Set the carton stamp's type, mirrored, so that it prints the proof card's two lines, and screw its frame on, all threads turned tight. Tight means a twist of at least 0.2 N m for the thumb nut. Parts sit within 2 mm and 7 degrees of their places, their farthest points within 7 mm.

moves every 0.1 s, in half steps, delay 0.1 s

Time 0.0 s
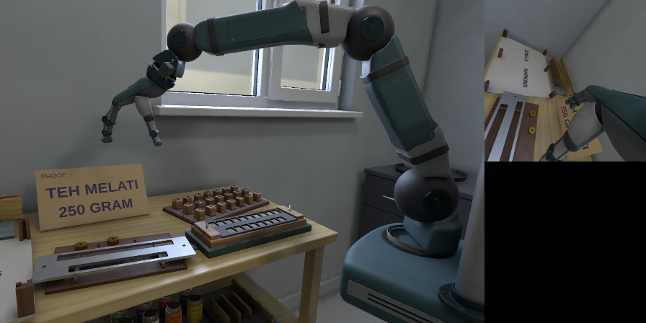C511 R442526422500600499401500515096t515488623i521606624m504606625e558468409

hold
Rm500498500
Ri498500500m500481499
Ri496500500m500456485
Ri495500500m501445462
Rm502458456
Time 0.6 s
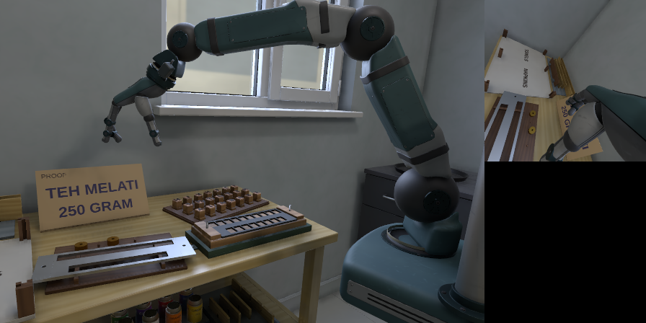C511 R442526422500600499401500515086t515488623i518605624m504573618e558468409

Ri498500500m502482468
Rm501496487
Rm500499494
Rm500500495
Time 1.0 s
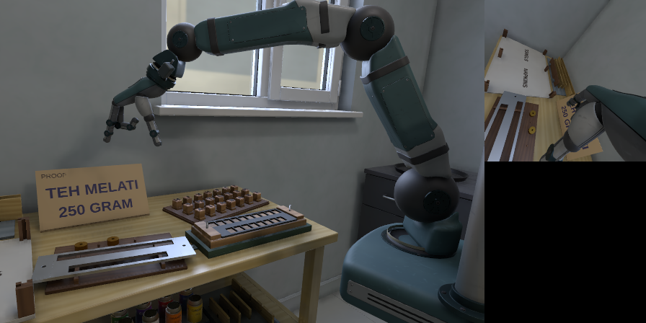C511 R442526422500600499401500515072t515488623i516605624m506544579e558468409

R500496500
R500486500m500500498e500486500
R500474500e500472500
R500460500e500460500
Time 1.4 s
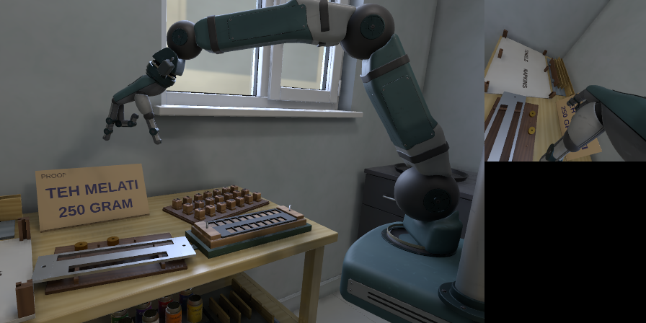C511 R442524422500600499401500515072t515488623i516605624m506544574e558467409

R500452500e500458500
R500446500e500456500
R501448502e502456499
R501456502e500456500
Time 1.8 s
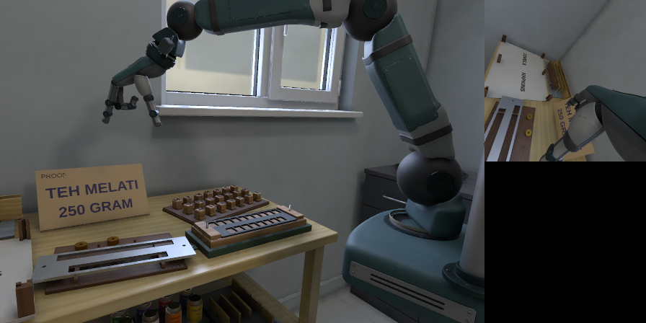C511 R442514422500600499401500515072t515488623i516605624m506544574e558458409

R500458500e500456500
R500458500e500456500
R500456500e500456500
R500456500e500456500
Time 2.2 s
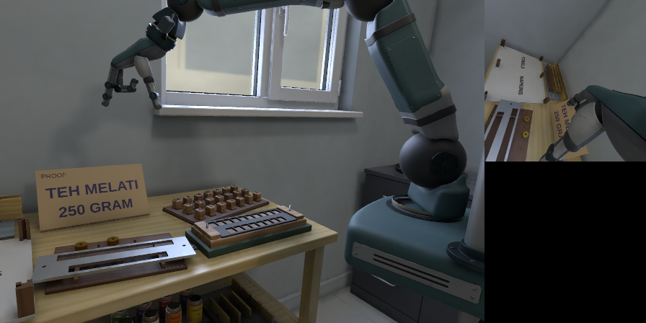C511 R442505422500600499401500515072t515488623i516605624m506544574e558449409

R500456500e500456500
R500456500e500456500
R500456500e500456500
R500456500e500456500
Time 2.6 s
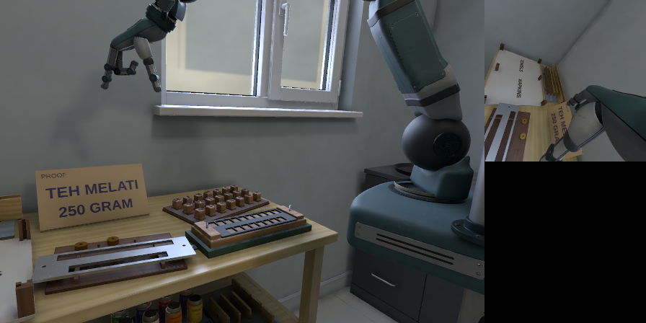C511 R442496422500600499401500515072t515488623i516605624m506544574e558440409

R500456500e500456500
R500460500e500456500
R500470500e500458500
Re500474500
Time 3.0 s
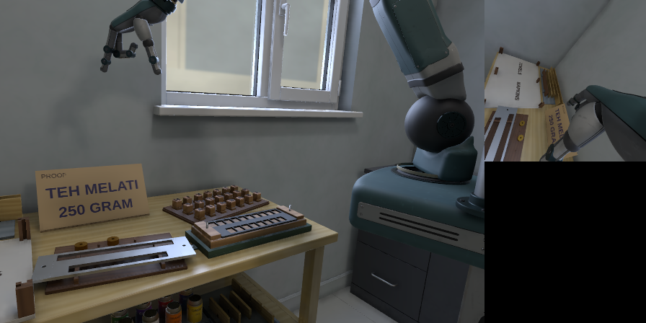C511 R442487422500600499401500515072t515488623i516605624m506544574e558431409

hold
hold
hold
hold
hold
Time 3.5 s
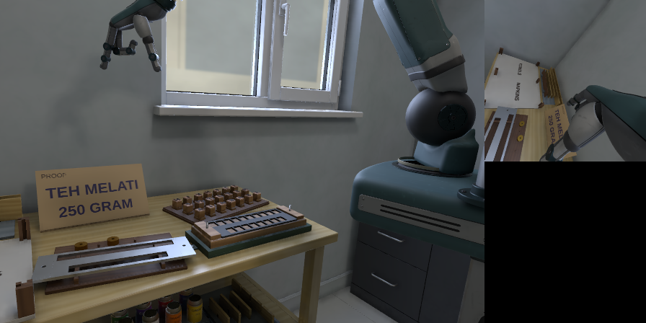C511 R442487422500600499401500515072t515488623i516605624m506544574e558428409

R501498502 B500500502
B500500508
B499500517
B498500526
R501500497 B498500534
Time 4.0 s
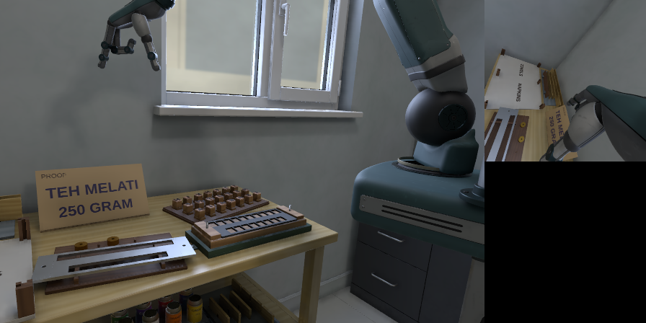C511 R441487418500600499401500513072t515488623i516605624m506544574e558428408

R501498497 B498500541
B498500549
R499500498 B497500555
R501500497 B497500562
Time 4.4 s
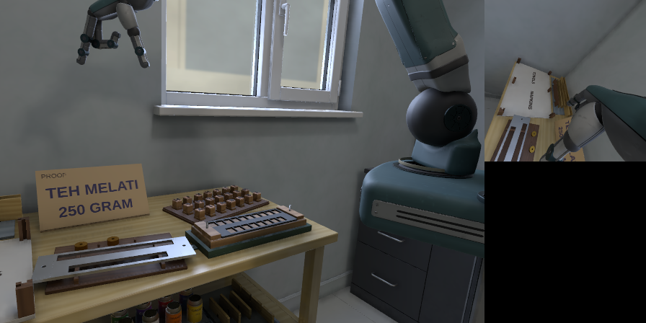C511 R440486399500600499400500502072t515488623i516605624m506544574e558428402

B496500567
B496500573
B496500577
B496500581
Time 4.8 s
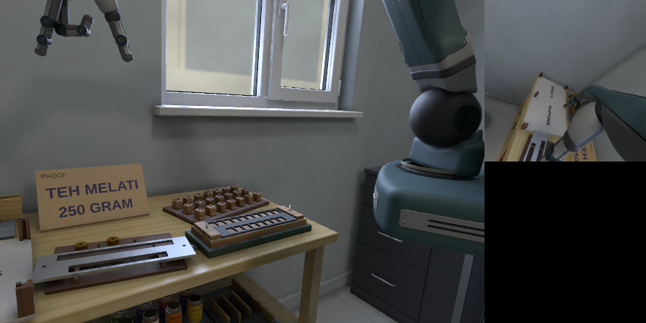C511 R443487366500600499401500483072t515488623i516605624m506544574e558428391

R502500499 B496500584
B496500587
B495500589
B495500589
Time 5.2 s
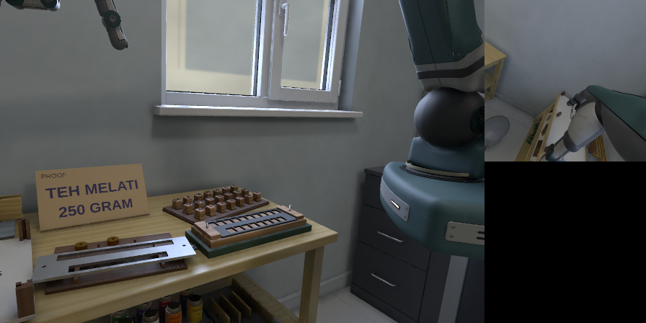C511 R456487327500600499408500460072t515488623i516605624m506544574e561428379

R500498500 B495500589
B496500589
B495500587
B495500585
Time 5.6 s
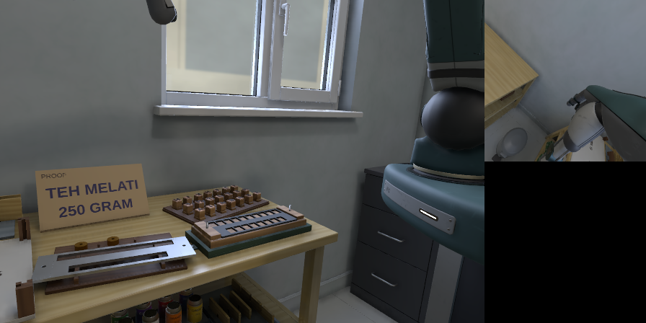C511 R478486290501600499421500439072t515488623i516605624m506544574e568428366

B496500582
B496500579
B496500574
B496500568
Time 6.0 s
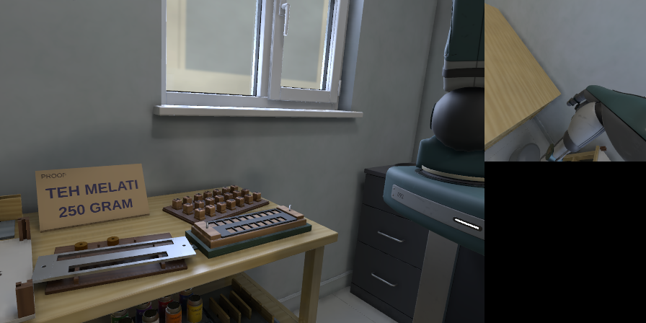C511 R511487259501600500440500420072t515488623i516605624m506544574e579428355

B497500562
R498500501 B497500556
B497500549
B497500542
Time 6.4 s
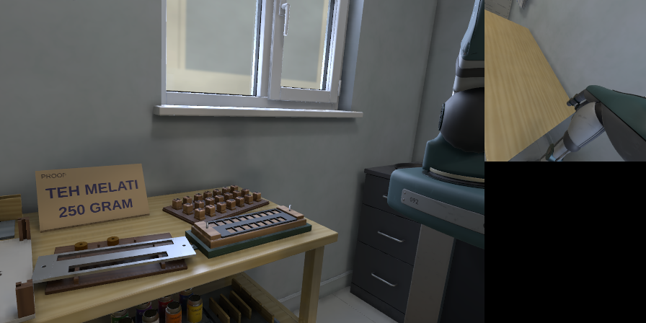C511 R534487245501600500453500412072t515488623i516605624m506544574e585428351

B498500534
R498500501 B499500527
B499500518
R498500501 B499500510
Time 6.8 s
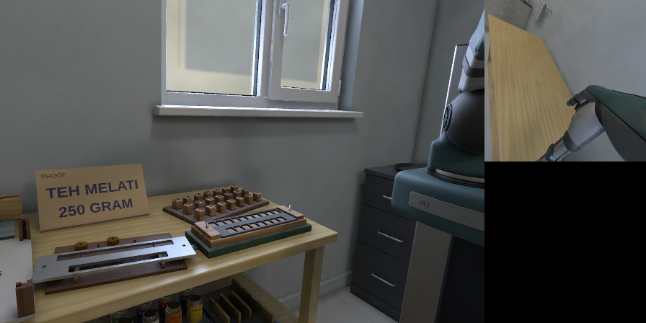C511 R551486238501600500463500407072t515488623i516605624m506544574e590428348

R498500501 B504500503
B517500500
B533500498
B546500497
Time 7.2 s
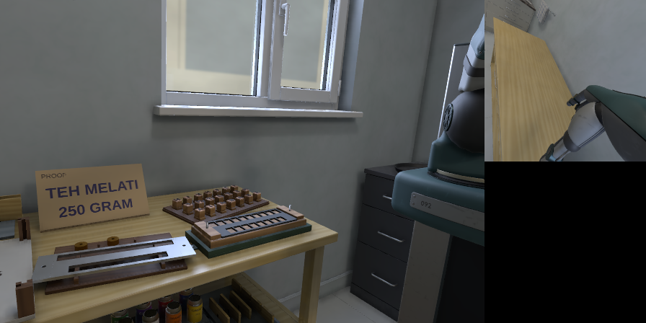C511 R550486235500600500464500407072t515488623i516605624m506544574e586428345

B550500497
B545500498
B532500498
hold
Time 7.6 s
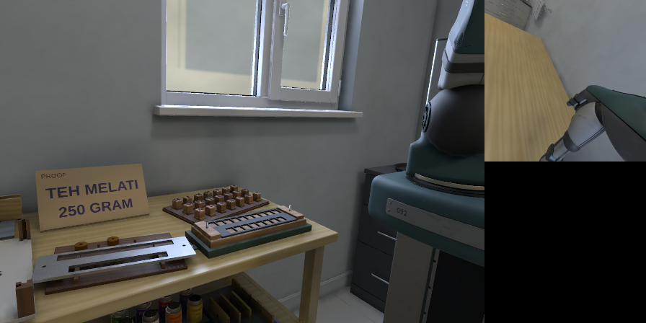C511 R535487225501600500464500407072t515488623i516605624m506544574e573428336

hold
hold
R501498502
hold
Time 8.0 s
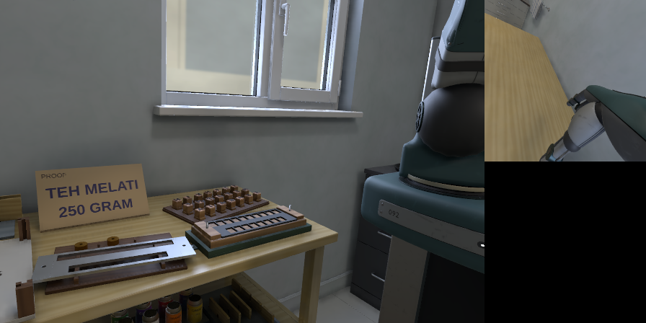C511 R532486224500600500463500407072t515488623i516605624m506544574e570428334

hold
hold
hold
hold
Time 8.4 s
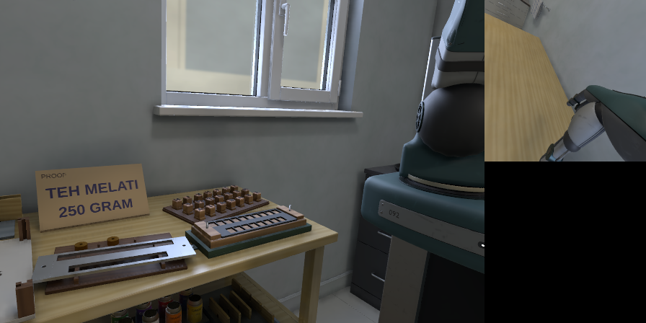C511 R532486224501600500463500407072t515488623i516605624m506544574e570428334

R480504531500506500500t500507502i499494502
R460508563500512500500t500512501i499489501
R445510589500516500500t500511501i500488501
R437514597500518500500t500511500i500489500
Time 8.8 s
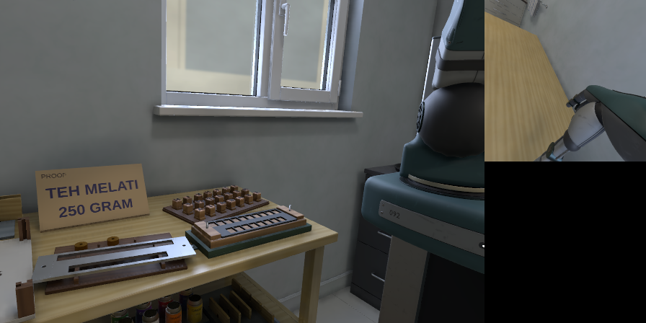C511 R528488229501600500460500408063t515494625i515599626m506544574e570426339

R436516598500520500500t500510500i500489500
R434514599500520500500t500511500i500488500
R431514603503522501500t500511500i500489500
R431514603503522501500t500510500i500489500
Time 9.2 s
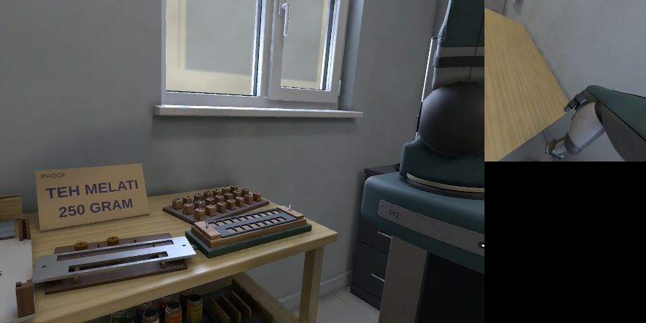C511 R514491251500600499446499416039t515509625i515582625m506544574e573421353

R430516601502524499500t500510500i500489500
R430514601500524500500t500509500i500495500
R431514603501524502500t500498500
R431514603501524502500t500507499i501489498m500500499
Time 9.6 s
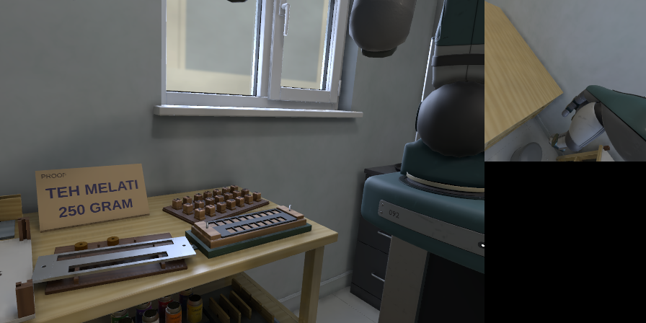C511 R503494269501600499434500425024t515519625i515572626m506544574e574420359

R429516604502526499500t500504500i500497500m500500501
R429514604502528499500t501510498i501491498m500500499
R430514605500526500500t500501500i499504501m500500501
R433514606501526502500
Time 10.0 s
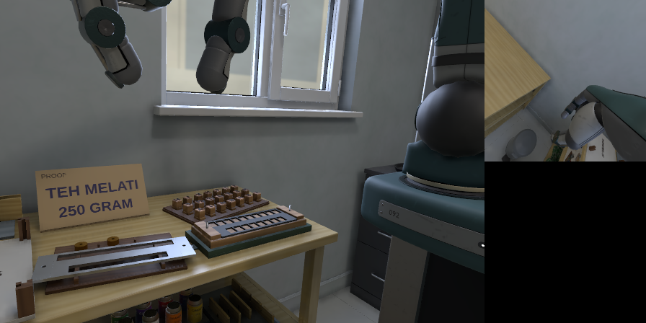C511 R490497289501600499422500438016t516524624i516567625m506543574e576420364

R437516609501526502500
R442518611502528499500
R454518616502528499500
R464520619501528502500
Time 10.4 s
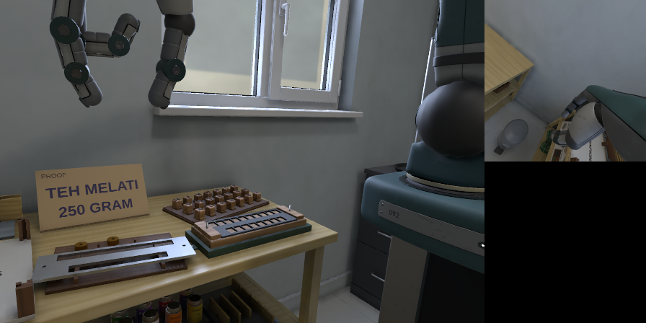C511 R478500312501600499410500456018t515524624i515570626m506543574e576419367

R480522623501526502500
R493524623503526501500
R507526622502526499500
R519526621502528499500
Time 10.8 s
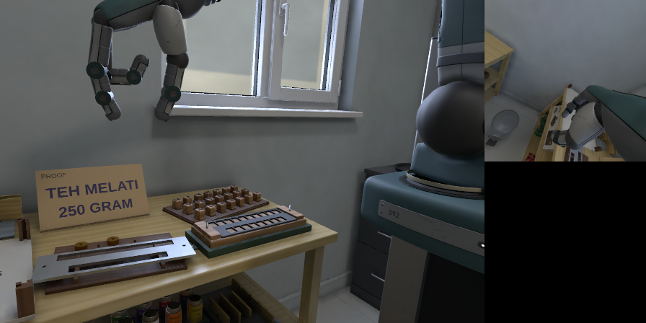C511 R475504333500600499404500471018t515524624i515570626m506543574e580419369

R529526618500528500500
R535526617501528502500
R540526617503528501500
R541526616502530499500
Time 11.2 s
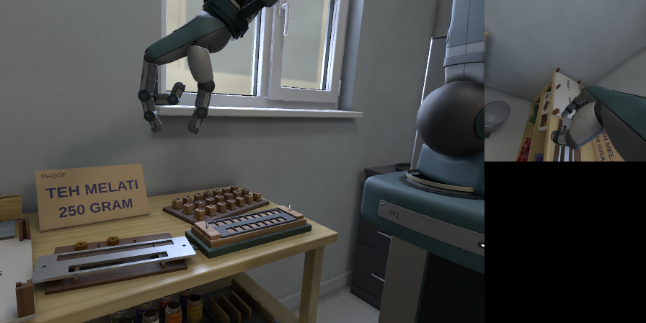C511 R480510355500600499400500490018t515524624i515570626m506543574e588419371

R541528616502532499500
R541528616502532499500
R541528616502534499500
R542526618502534499500
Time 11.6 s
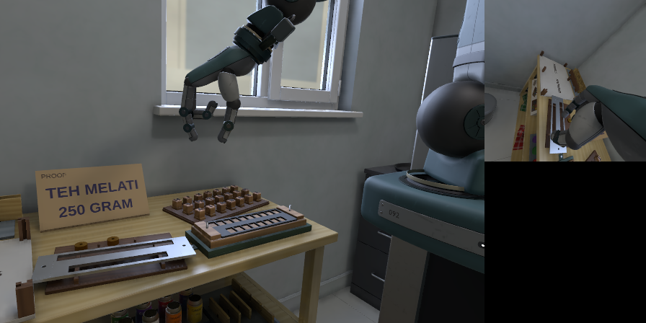C511 R489516377500600499401500512018t515524624i515570626m506543574e595420369

R542526618502536499500
R544526617502536499500
R545528619502536499500
R545526619502536499500
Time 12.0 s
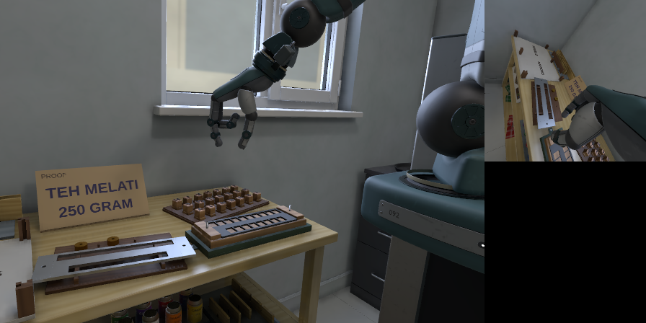C511 R498521399500600499407500536018t515524624i515570626m506543574e595420366

R547528618502536499500
R547526618502536499500
R547528618502536499500
R547526618502534499500
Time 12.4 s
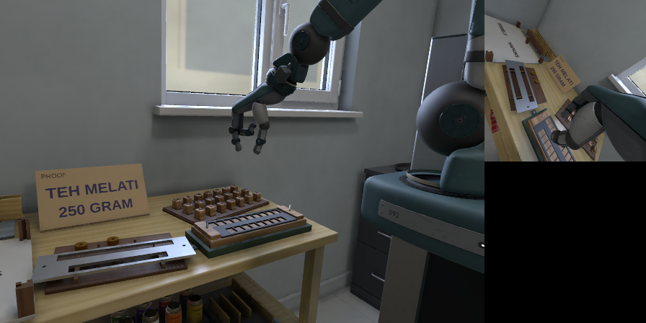C511 R507527423500600499421500561018t515524624i515570626m506543574e586419369

R547528618502532499500
R547526618502530499500
R549528617502530499500
R547526613503528501500
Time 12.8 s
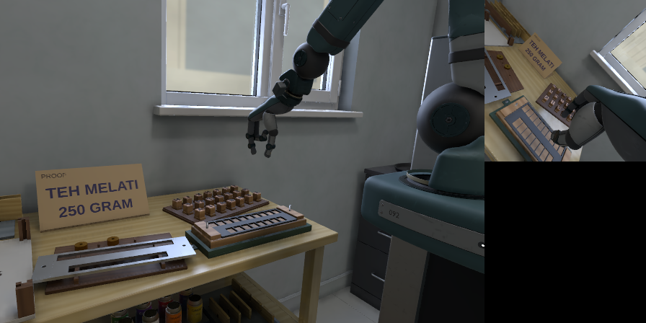C511 R515532443500600499434501575018t515524624i515570626m506543574e579419376

R544524603502524499500
R538520586502518499500
R523512553502510499500
R512504523
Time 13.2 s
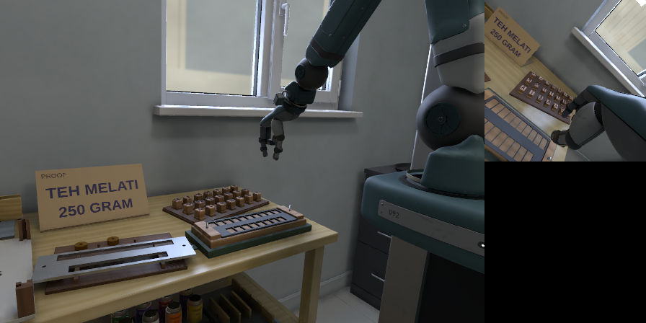C511 R523537462500600499448501585018t515524624i515570626m506543574e573421387

hold
hold
hold
hold
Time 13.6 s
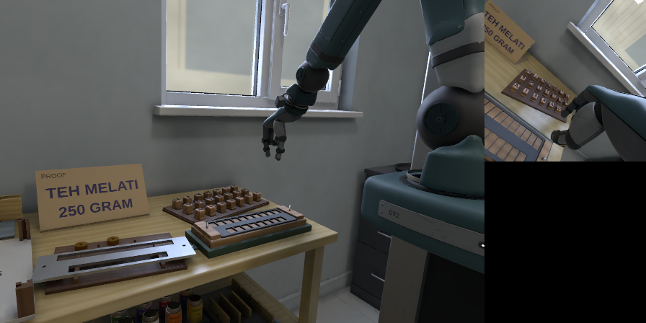C511 R524538465500600500449500586018t515524624i515570626m506543574e573422389

R473516514502494499500
R448534529502488499500
R427550542503486496500
R420554546503484496500
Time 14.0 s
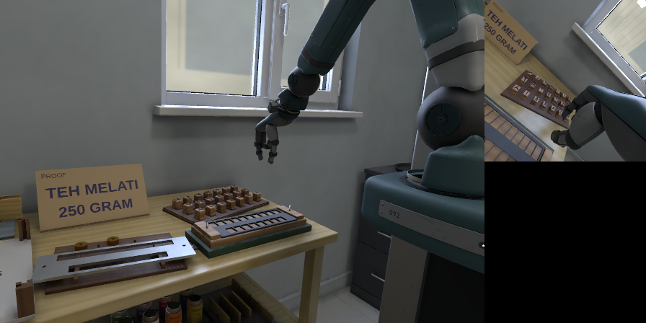C511 R518542469501600501445500584018t515524624i515570626m506543574e569424394

R416556543503482496500
R413556545505484497500
R414556546505484497500
R414556546505484497500
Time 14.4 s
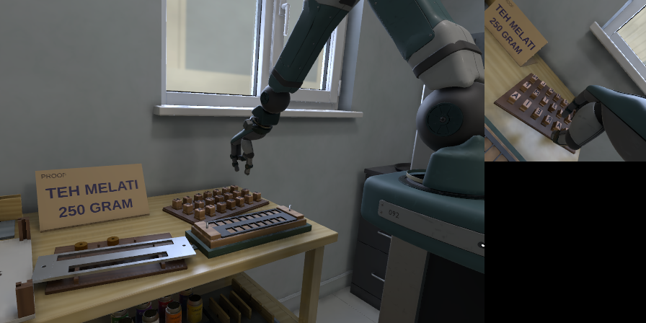C511 R501554479504600503436500577018t515524624i515570626m506544574e557433409

R415556544504486498500
R416556543504486498500
R425548538504488498500
R438538532504490498500
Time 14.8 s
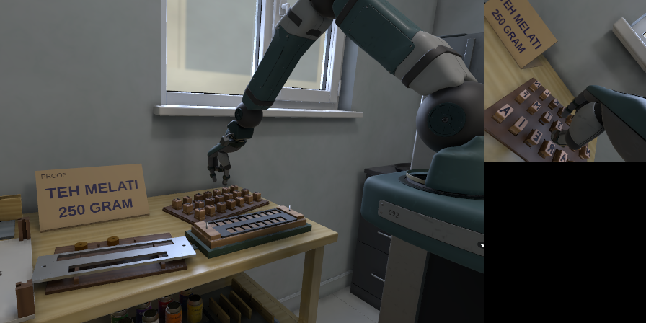C511 R485565488507600505428501570018t515524624i515570626m506544574e545447419

R463522519
R486508507503498501500
hold
hold
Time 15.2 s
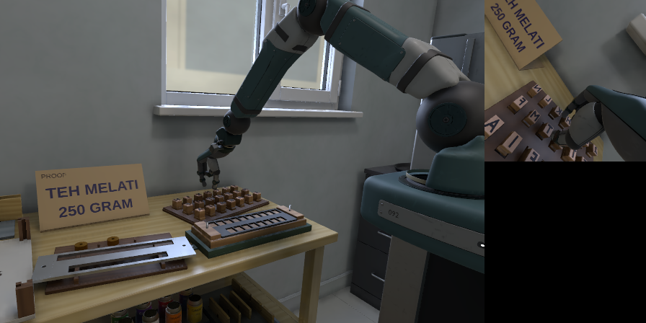C511 R479569492507600507426500567018t515524624i515570626m506544574e539454423

R500526500
R501552502
R502562504
R502552504t500501500i500499500
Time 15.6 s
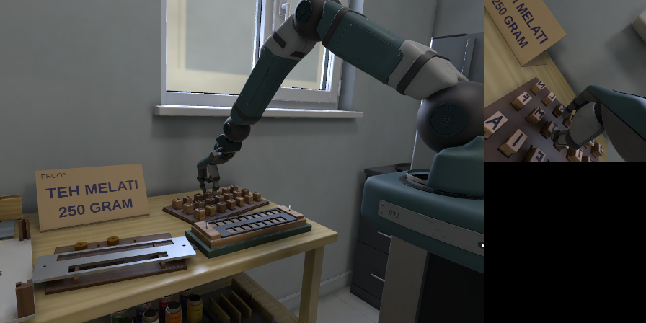C511 R479576492507599507426500567018t515524624i515570626m506544574e538457425

R503536501
R503522501t500505500i500494500
R501510502i500493500
Rt499504500i500493500
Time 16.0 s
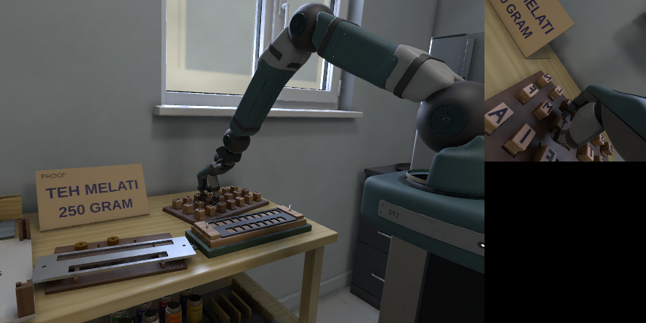C511 R479582492507599507426500567014t516526624i515567626m506543574e536463427

R500502500t499504500
Rt500499500
Rt501503499i501494498m500500499
Rt501507498i501490497m500500497
R500498500t501511497i502489496
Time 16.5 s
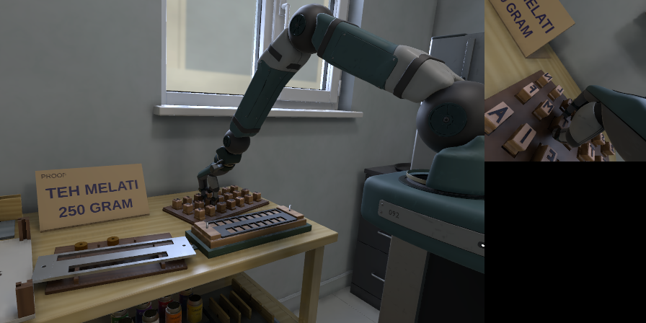C511 R479583492507599507426500567009t515528624i515562626m506544574e536463428

R500492500m500500497
R500482500t501511497m500500497
R500460500m500500497
R504436498m500500497
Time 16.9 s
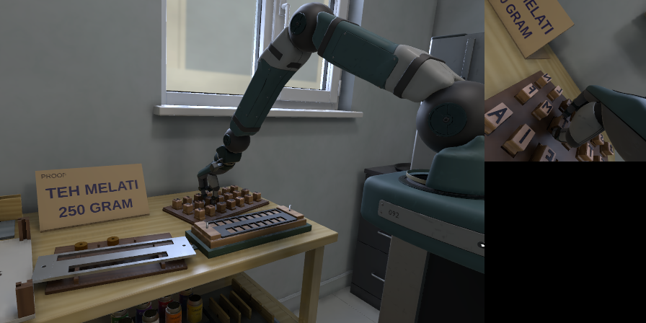C511 R479581492507599507426500567008t515529624i516561625m506544571e536462427

R522424491500502500500
R546430481500504500500i501490497m500500497
R571456472500506500500
R588482466500508500500m500500497
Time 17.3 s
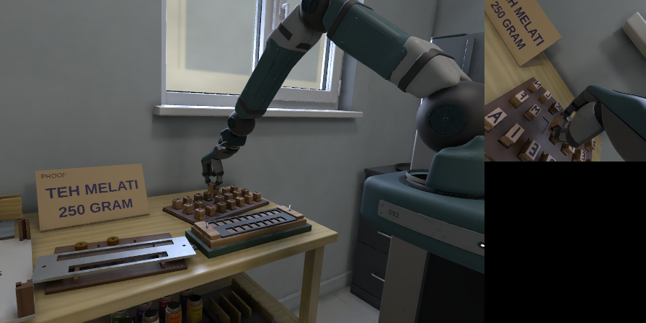C511 R483568491507599508427500568008t515529624i516561625m506544567e542451422

R595498462497510499500
R597500461497512499500m500501497
R598500463500512500500
R598500463500514500500
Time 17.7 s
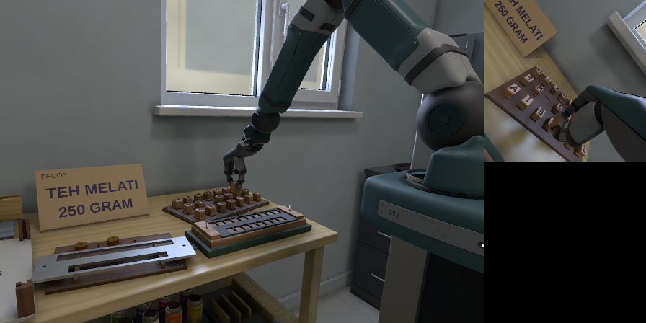C511 R502566483507599507432500573008t515529624i515561625m506544564e550442418

R598500463497514499500
R596500464497514499500
R586500467500514500500
R570500475500512500500
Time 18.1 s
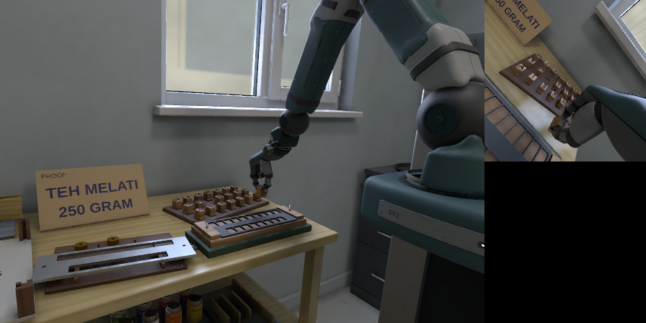C511 R523565474507600506441500580009t515529624i515561625m506545563e560434413

R543502487
hold
hold
hold
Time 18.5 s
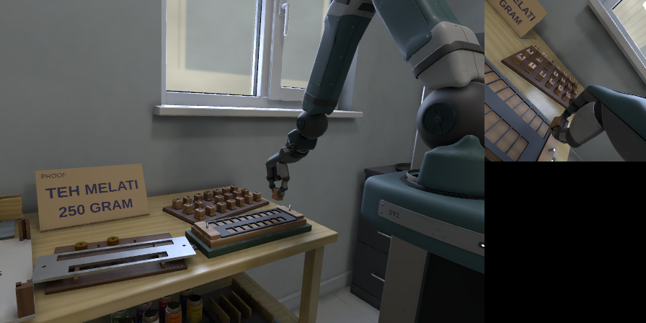C511 R530566471508600506444499583009t515529624i515561625m506545563e563433413

hold
hold
R500518500
R498534501
R498542501
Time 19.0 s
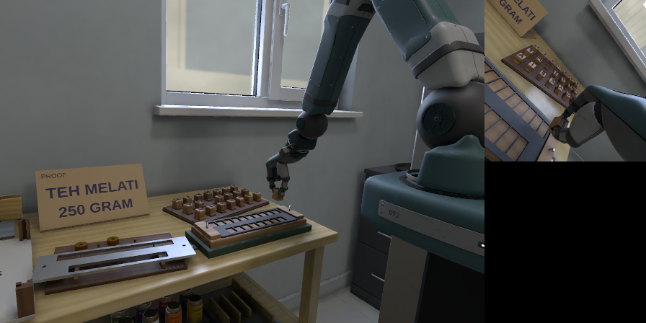C511 R531567471508600506444500583009t515529624i515561625m506545563e562434414

R498538501
R499528498500500500500
R500518500
R500512500
